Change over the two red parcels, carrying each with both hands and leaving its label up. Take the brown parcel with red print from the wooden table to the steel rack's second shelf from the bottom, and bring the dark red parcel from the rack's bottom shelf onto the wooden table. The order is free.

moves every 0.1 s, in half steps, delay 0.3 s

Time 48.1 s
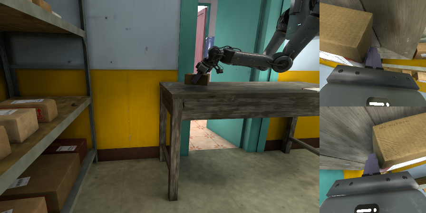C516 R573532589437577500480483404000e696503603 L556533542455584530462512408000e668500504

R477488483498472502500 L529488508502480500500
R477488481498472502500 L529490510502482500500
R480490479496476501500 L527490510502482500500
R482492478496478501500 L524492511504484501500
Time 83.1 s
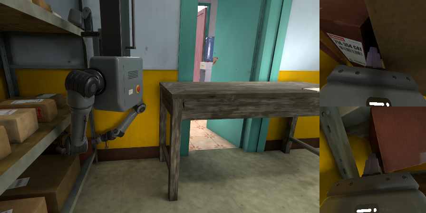C516 R344678602406534503495493400000e456594605 L320675544464586537466524409000e394604456

R491498484 L514506530
R490496480 L516506532
hold
R488490477 L515504534
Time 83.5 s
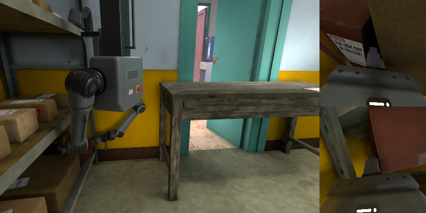C516 R344678601406535504494494400000e456594605 L320675545463586535468524408000e394604456

R488482477 L517502534
R494472478 L523500537505508497500
R502468482 L531498539
R511474484495496503500 L544498542
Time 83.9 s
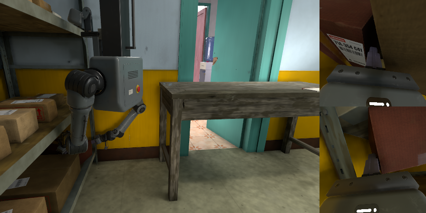C516 R344678601407535504493495400000e457594606 L320675545462586534469523408000e394604457

R523482486 L556498544
R537488487 L570498545
R549492490495494505500 L579498545
R555494491 L585498542507506495500
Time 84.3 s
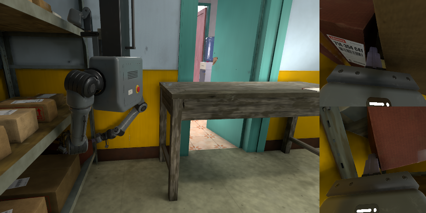C516 R347674602407537505493496400000e461591609 L323675546462586533469522408000e396605457

R559498492 L586496538
R561500490 L584496536
R564500489 L581496531
R563502482498494502500 L583496523
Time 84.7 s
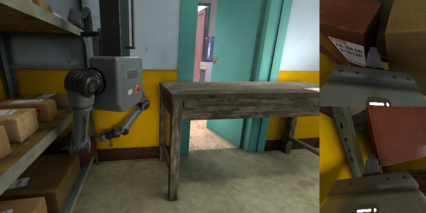C516 R357673605407535505493495400000e468587611 L334675548462586533469521407000e401606455

R564502477 L582496517
R563502464498498502500 L576496508507508497500
R557502451498500502500 L567498502507512497500
R547504438496502499500 L553500499507514495500
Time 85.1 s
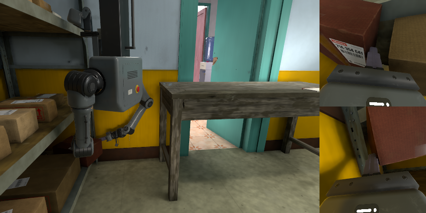C516 R369673607406535504494495400000e474583612 L346675550462586534468522408000e407608452

R536504434496502499500 L541498498505514495500
R526508434496500501500 L535498499505512497500
R519510439496498501500 L533500501505510497500
R517514438496496499500 L532502503505510495500
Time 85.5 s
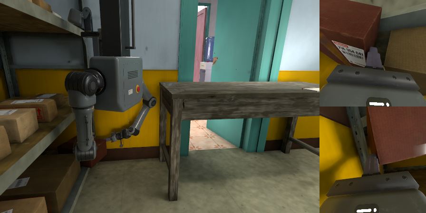C516 R378672603407535509488495401000e479583610 L353675548464586536464523409000e410609447

R517518438496496499500 L532502503505510495500
R512522441 L532502505
R505522446 L529504508
L527504510
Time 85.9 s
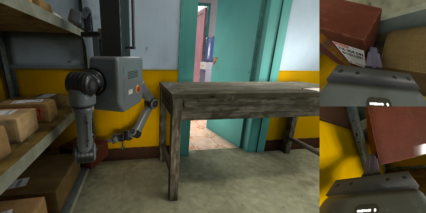C516 R383673599407533515482495402000e483586604 L355675545466586537459522411000e411609442

R498518449
hold
hold
R501516455 L521496506
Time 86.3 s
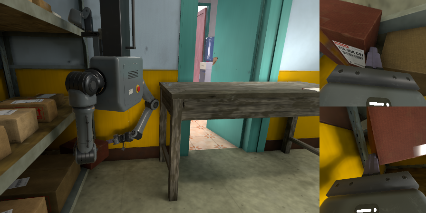C516 R385673598406532516481495402000e483587603 L356675544466586538459522412000e411609441

R503514464 L516486501
R506510483 L510468492
R509508506497492493500 L500450488
R511518537 L488452489502502492500
R511528566 L478464499496500489500
R509540575500498498500 L466478515495500487500
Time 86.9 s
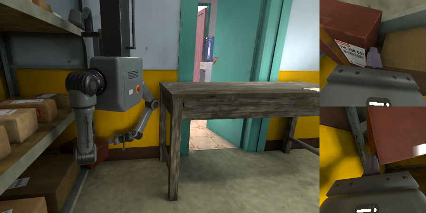C516 R386675597407533513484493402000e483585605 L357671543467586539457523413000e412609439

R507546575499500494500 L457496520495500485500
R506546558496500489500 L448520514495500487500
R508538542494498489500 L443538507494500491500
R506530530494498489500 L449538502495500493500
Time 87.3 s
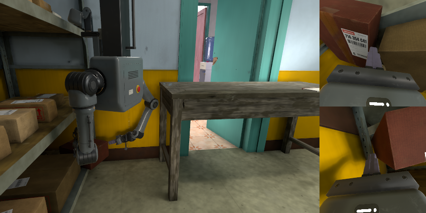C516 R388682610407535511485493401000e480587605 L351664543475590537459525412000e412609447

R505524526496500489500 L460530504497500495500
R506518522498500491500 L471522504
R504514519 L477520503498500498500
R502508511498500498500 L485510501
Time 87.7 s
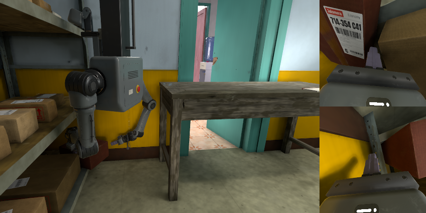C516 R389689619410543509486491401000e477587607 L340671545482592533461524411000e406606457

hold
hold
hold
L500502500
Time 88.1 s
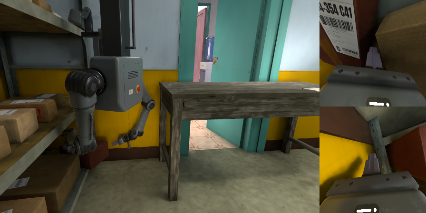C516 R390692623412546509485490402000e476587607 L336674546483593533461524411000e403605460

hold
hold
R498502498
hold
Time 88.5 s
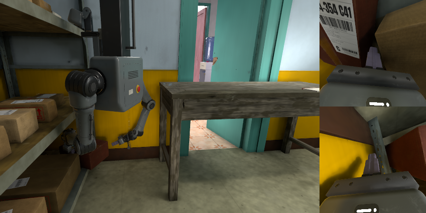C516 R390692623412546509485490402000e476587607 L336674545483593533461524411000e403605460

hold
hold
hold
R498500500
